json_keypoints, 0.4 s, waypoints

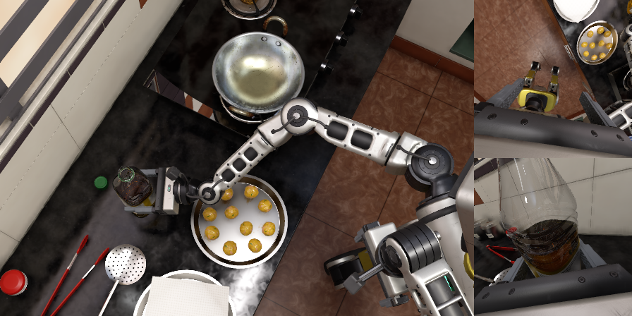R 682 -439 116, 92 -33 -23, -34 -94 1, 82. L 276 -54 459, 0 0 -100, 0 -100 0, 110. Camera 593 3 1436, -14 -32 -94, -95 30 4
{"right": {"points": [571.6, -399.3, 143.3, 698.8, -391.0, 115.8, 664.4, -486.9, 116.5]}, "left": {"points": [275.7, -54.1, 579.5, 275.6, -119.1, 459.5, 275.5, 10.9, 459.5]}}

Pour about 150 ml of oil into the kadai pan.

{"right": {"points": [563.8, -396.4, 186.4, 689.5, -393.3, 160.1, 658.4, -479.4, 160.6]}, "left": {"points": [274.3, -53.3, 580.0, 274.2, -118.3, 460.0, 274.3, 11.7, 460.0]}}
